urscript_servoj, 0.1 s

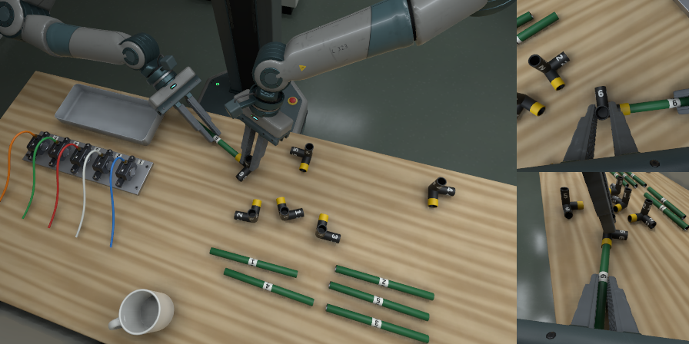R joints 57 25 -90 118 -152 48 38, 505 128 19, 32 71 -63, 91 -42 0, 15. L joints 96 54 -122 124 56 -53 -121, 559 252 39, 35 -15 -92, -40 -91 0, 20. Torso joints 745. Camera 857 419 737, -36 -18 -91, -31 95 -7
servoj([0.9883, 0.4366, -1.5648, 2.0597, -2.6478, 0.8358, 0.6586]) # right
rq_move(226) # right
servoj([1.6758, 0.9498, -2.1238, 2.1726, 0.9765, -0.9176, -2.1143]) # left
rq_move(215) # left
set_torso([0.745])

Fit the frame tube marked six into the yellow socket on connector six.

servoj([0.9783, 0.4132, -1.5548, 2.0311, -2.6683, 0.8101, 0.6578]) # right
rq_move(255) # right
servoj([1.6597, 0.9434, -2.1232, 2.1673, 0.9919, -0.8844, -2.1174]) # left
rq_move(255) # left
